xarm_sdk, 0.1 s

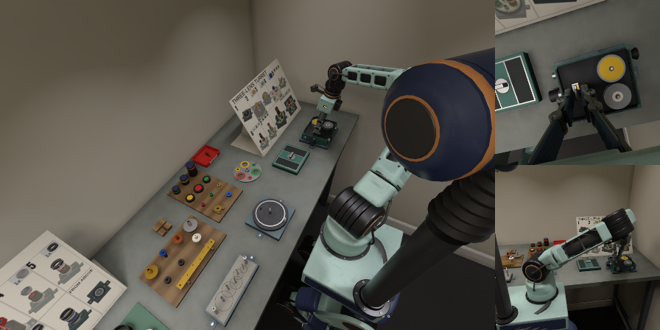R 292 -461 80, 17 2 -99, 0 -100 -2, 15. Base. Camera 49 408 809, 42 -53 -74, -84 -53 -10
arm.set_servo_cartesian([292.1, -460.7, 79.8, -178.9, -9.8, 0.0])
arm.set_gripper_position(95)
base.move(0.0, 0.0, 0.0)

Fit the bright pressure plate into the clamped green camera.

arm.set_servo_cartesian([292.1, -460.7, 82.8, -179.7, -10.2, 0.1])
arm.set_gripper_position(298)
